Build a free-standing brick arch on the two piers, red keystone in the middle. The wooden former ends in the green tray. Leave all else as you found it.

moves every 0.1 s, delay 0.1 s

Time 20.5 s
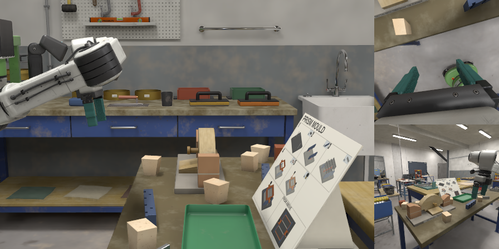C510 R428565609516599497492499400094e445514533

hold
R500498500
R500494500e500494500
R500488500e500488500
R500482500e500482500
R500477500e500479500
R500472500e499475500
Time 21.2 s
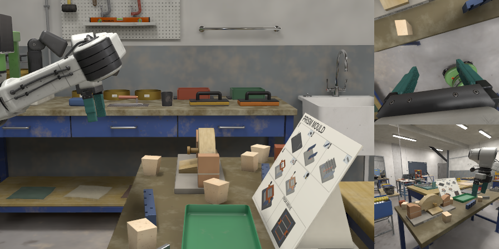C510 R428560609516599497492499400094e445509533

R499474500e499476500
R499478500e500478500
R500479500e500479500
R500479500e500479500
R500480500e500480500
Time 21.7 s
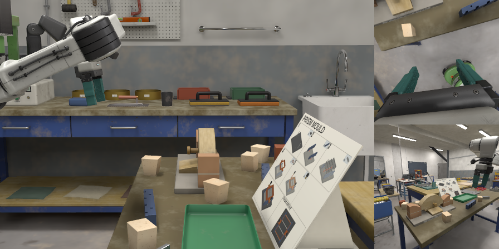C510 R428547609516599497492499400094e444497533

R500479500e500479500
R500478500e500479500
R500479500e500479500
R499480500e500480500
R499480499e500480500
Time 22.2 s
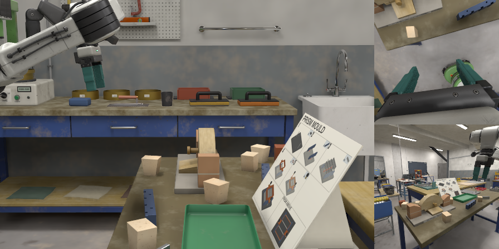C510 R428536609516599497492499400094e444486533

R500479499e500479500
R500478500e500478500
R500479500e500479500
R500479500e500479500
R500482500e501480500
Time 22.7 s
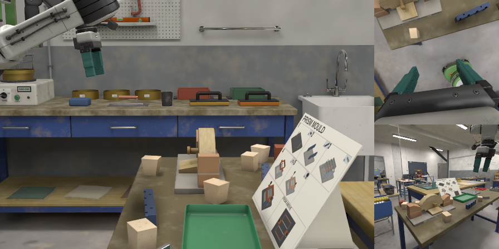C510 R428526609516599497492499400094e444475533

R500487500e502484501
R499494500
R500498500
R500499500
hold
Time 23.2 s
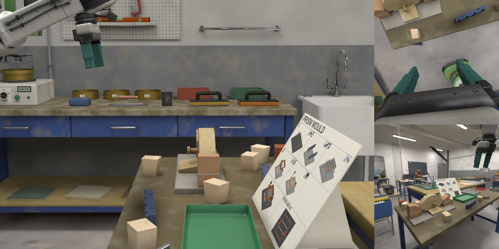C510 R428520609516599497492498400094e445469533

hold
hold
B502503500
B508511500
B516520500
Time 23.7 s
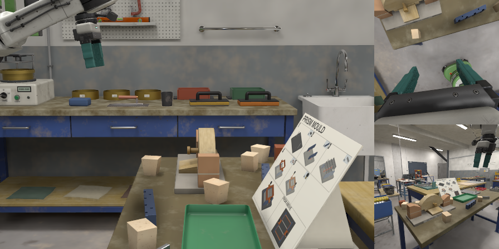C510 R428520610516599497492499400094e445469533

B522529499
B527536499
B531541499
B534544500
B535545499
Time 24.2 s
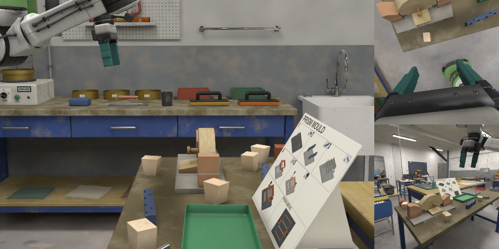C510 R440520630516599497492499400094e455469551

B534544499
B532541499
B528536500
B522530500
B516521500
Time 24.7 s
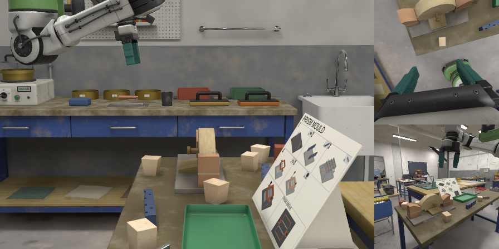C510 R454520654516599497491498400094e470469576

B509511500
hold
hold
hold
hold
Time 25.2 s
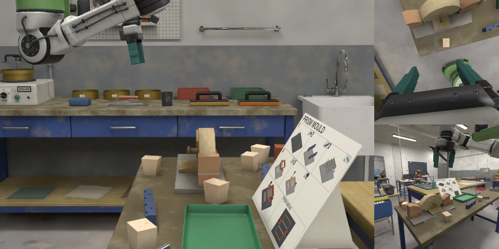C510 R457520658516599497491498400094e473469582

hold
R501501491500500500482
R502503481
R504505467
R506508457
R509510449
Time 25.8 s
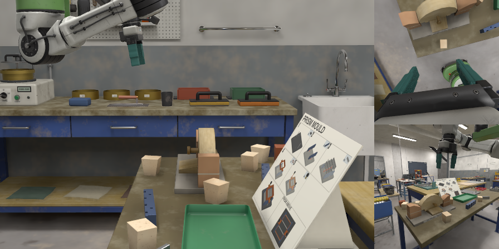C510 R457521653516599497491499400094e471471574

R510512446
R511513445e464512439
R513514446e459512441
R514515446
R515516447500502498500
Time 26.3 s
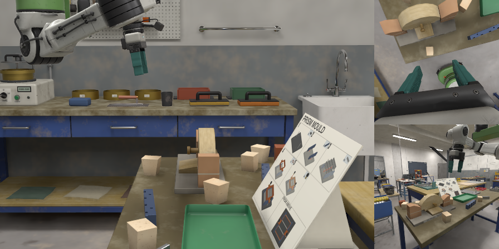C510 R463528623516599497491499400076e456479543

R515517447499505494500
R515517447498508490500
R516518446498511487500
R515518446497512487500
R514519446497512487500
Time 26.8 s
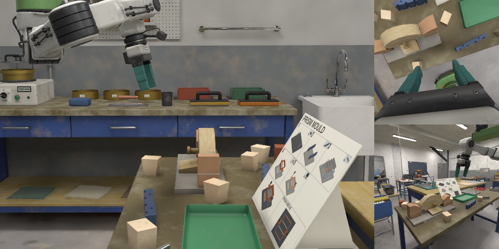C510 R471537595528596494481499402076e430491521

R513520446496512488500
R511521446496513489500
R509521446496512490500
R506522446496512491500
R505522446496512492500
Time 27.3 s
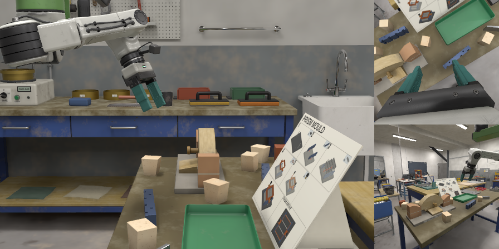C510 R477548567544588480460499409076e404502511

R503523447496512493500
R501524446496513494500
R499525447497513495500
R497526448497512495500
R495527449497512496500
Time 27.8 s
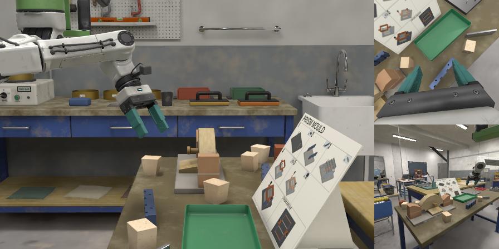C510 R478559541548581465442499419076e383513511

R493528449497512497500
R492530450497512497500
R491532452498512498500
R491534454498512498500
R491536457499512499500e493518506
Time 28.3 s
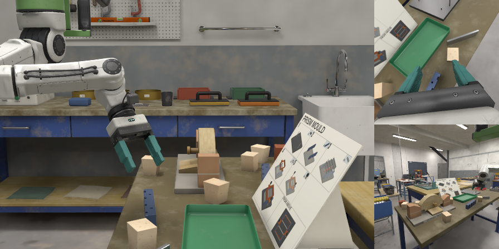C510 R475576512543576450424500435076e371523514

R492538463499511499500e499519506
R495538469499510499500
R499532479500507500500
R501523488
R502511495500501500500
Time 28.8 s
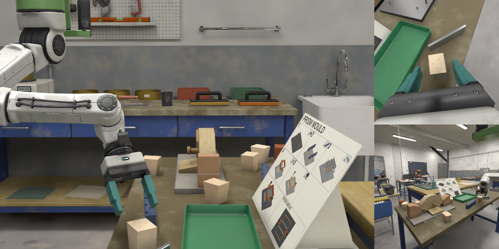C510 R471595494534574442414500449076e371534517

hold
hold
hold
hold
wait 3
R504506498
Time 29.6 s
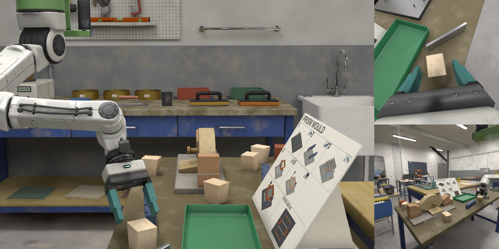C510 R472598492533574442413500450076e371535518

R507513495
R508520493
R507521491500500500460
R505518491499500500460
R504513494500500500460
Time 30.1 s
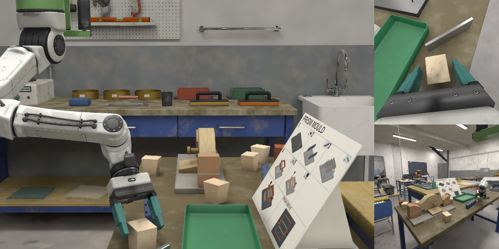C510 R475605489533575442413500450076e375539519

R502507497
R500502498500500500460
R500500500499500500460
R500499500500500500460
R500499500500500500490
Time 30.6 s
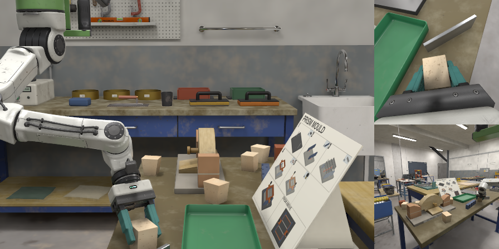C510 R476609488533574442413500450053e377541519

R500499500500500500490
R500499500500500499490
hold
hold
R500491501
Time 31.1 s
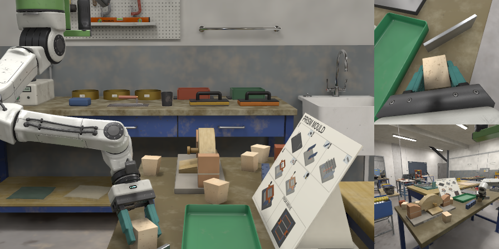C510 R476609488533574442413500450053e376541519

R501482502500500500500
R503472510502501502500e505483492
R507466521505503503500
R511464533507505504500
R514468541510506505500
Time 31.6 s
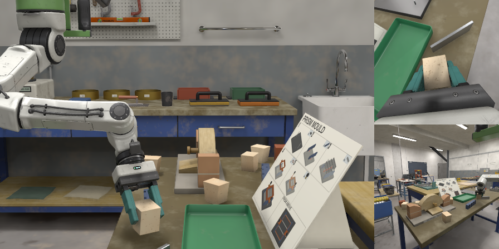C510 R478597493530578445412500453053e378535517

R516472546511507506500
R517475548511507505500
R517478550511507505500
R517480551512507505500
R518482551512507505500
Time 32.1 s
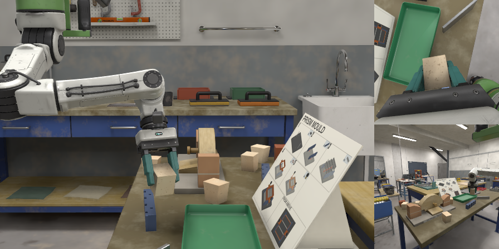C510 R486584517516589458407500464053e396531515

R518484552512507504500e543492506
R518486552512507504500e543484506
R518486552512507503500e540479506
R519487553512507503500e539479508
R519489553512507503500e538483511
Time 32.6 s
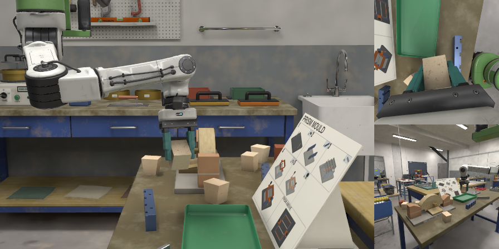C510 R495577542506597475403500475053e418526518

R519491554512507503500e536495515
R519492553513507502500
R519494554513506501500
R519496554512506501500
R519499554512507501500
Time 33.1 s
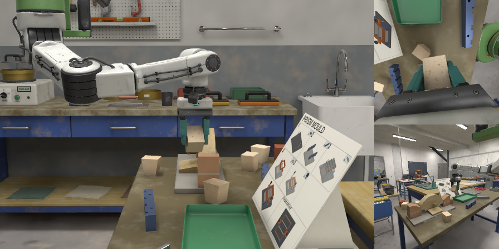C510 R506573572500600499401500488053e436524526

R519502553512507501500
R518507549512506501500
R516512544511506500500
R510514530507504500500
R505513517503502499500
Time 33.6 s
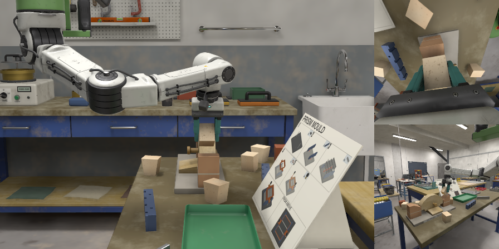C510 R515577598499598519400499500053e449532538

R502507506
R500502502
hold
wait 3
R500504502501500500500
R500509504
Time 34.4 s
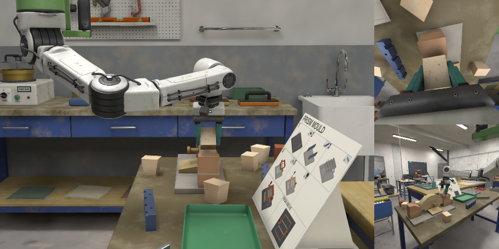C510 R516580601500598520400500501053e450535540

R500512505
R500510504
R499508503
R500506503
R500504502
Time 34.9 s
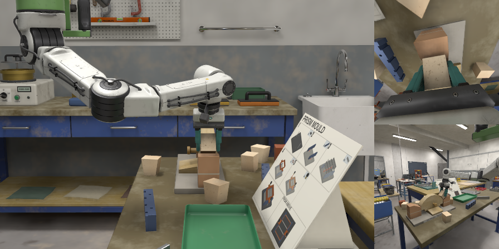C510 R516586603500598521400500501053e450538542

R500502501
hold
R499500500
hold
hold
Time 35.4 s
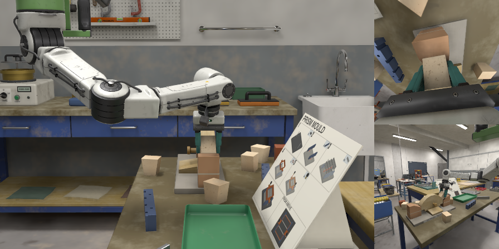C510 R516587603500598521400500501053e450538542

R500499500
R500500500500500501524
hold
hold
hold
hold
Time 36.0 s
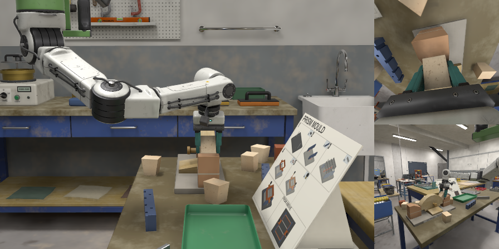C510 R516587603500598521400500500053e450538542

hold
hold
hold
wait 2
R500492499
R500482497
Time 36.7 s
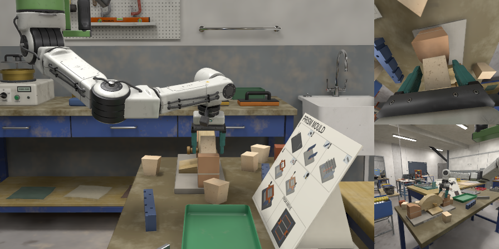C510 R516587603500598521400499501077e450538542

R500471496499497499500
R500465497497494499500
R500465502493490499500
R500470508491487499500
R500475515489485499500
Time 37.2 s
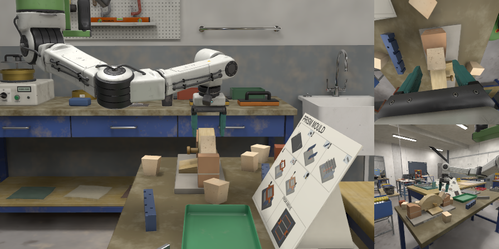C510 R516572603499599514400501490077e453529541

R499479519489485498500e521479518
R498484523489484497500e520479519
R497489525490484497500e519471518
R496492526490484496500e518471519
R494495526490485495500e516478520
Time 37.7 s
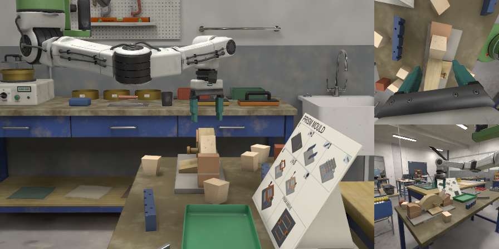C510 R516563614502600495407500462077e464515550

R492498527491485495500e514488521
R490500526491485495500
R489502525491484494500
R487505524491484493500
R486506524492484493500
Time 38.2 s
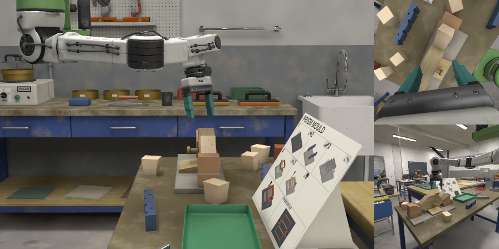C510 R512563626514597482420500440077e472508561

R484508522493485492500
R482509520493485492500
R481510518493485492500
R480510516494484491500
R479511514494484491500
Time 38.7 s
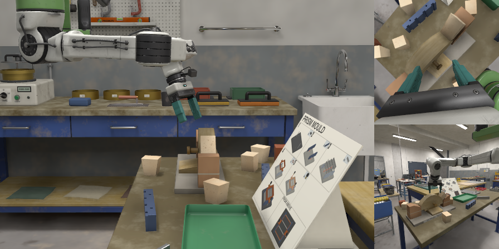C510 R502568638536590475442500419077e476505570

R478512512495485491500
R478513510495485490500
R477513508496484490500
R476513507497485490500
R474515505497487492500e506492523
